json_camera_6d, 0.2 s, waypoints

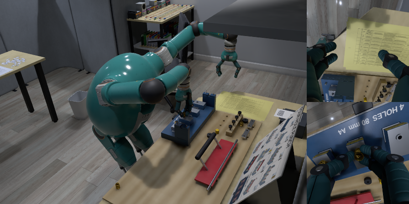R 152 57 1352, 7 85 52, 77 -38 51, 6, tips 0 -13 145, 12 12 147, -12 9 146. L 433 -161 1574, 7 86 51, 87 19 -45, 75, tips 0 46 145, 12 -46 146, -12 -46 146. Base. Camera 852, -7 -85 -52
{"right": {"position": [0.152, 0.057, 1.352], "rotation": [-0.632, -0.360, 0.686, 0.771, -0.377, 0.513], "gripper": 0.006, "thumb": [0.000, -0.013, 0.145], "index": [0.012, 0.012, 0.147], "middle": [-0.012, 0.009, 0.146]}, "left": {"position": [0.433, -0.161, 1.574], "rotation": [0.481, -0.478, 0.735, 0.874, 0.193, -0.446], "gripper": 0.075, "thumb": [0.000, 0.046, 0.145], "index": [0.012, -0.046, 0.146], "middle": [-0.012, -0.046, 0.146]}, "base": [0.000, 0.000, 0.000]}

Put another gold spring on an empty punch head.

{"right": {"position": [0.152, 0.058, 1.352], "rotation": [-0.632, -0.361, 0.686, 0.771, -0.378, 0.513], "gripper": 0.008, "thumb": [0.000, -0.015, 0.145], "index": [0.012, 0.013, 0.147], "middle": [-0.012, 0.011, 0.146]}, "left": {"position": [0.433, -0.161, 1.574], "rotation": [0.481, -0.478, 0.735, 0.874, 0.193, -0.446], "gripper": 0.075, "thumb": [0.000, 0.046, 0.145], "index": [0.012, -0.046, 0.146], "middle": [-0.012, -0.046, 0.146]}, "base": [0.000, 0.000, 0.000]}
